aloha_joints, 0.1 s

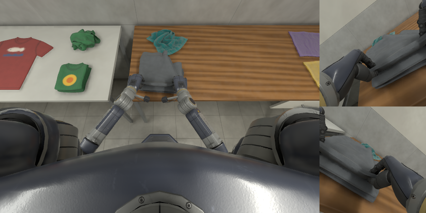R joints -53 -14 24 101 -40 -31 55, 481 -89 854, 50 10 -86, 87 2 50, 4, tips 15 33 124, 22 51 126, 4 52 126, -13 49 122, -28 49 109. L joints 102 22 -131 101 -24 -25 49, 491 108 853, 48 -16 -86, -86 13 -50, 4, tips 16 -33 125, 21 -52 126, 5 -53 126, -13 -49 123, -28 -49 109. Torso joints 630. Base. Head 0 69. Camera 88 0 1465, 36 0 -93, 0 -100 0
[1.781, 0.380, -2.293, 1.757, -0.413, -0.442, 0.852, 0.05, 0.016, -0.033, 0.125, 0.021, -0.052, 0.126, 0.005, -0.053, 0.126, -0.013, -0.049, 0.123, -0.028, -0.049, 0.109, -0.928, -0.243, 0.424, 1.765, -0.690, -0.542, 0.961, 0.04, 0.015, 0.033, 0.124, 0.022, 0.051, 0.126, 0.004, 0.052, 0.126, -0.013, 0.049, 0.122, -0.028, 0.049, 0.109, 0.630, 0.000, 0.000, 0.000, -0.001, 1.201]

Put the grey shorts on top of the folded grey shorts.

[1.810, 0.381, -2.322, 1.759, -0.441, -0.430, 0.873, 0.00, 0.020, -0.068, 0.109, 0.019, -0.030, 0.116, 0.005, -0.043, 0.121, -0.013, -0.046, 0.122, -0.028, -0.049, 0.109, -0.921, -0.253, 0.409, 1.766, -0.722, -0.537, 0.994, 0.00, 0.019, 0.065, 0.110, 0.018, 0.030, 0.116, 0.005, 0.042, 0.120, -0.013, 0.048, 0.122, -0.028, 0.050, 0.109, 0.630, 0.000, 0.000, 0.000, 0.000, 1.199]
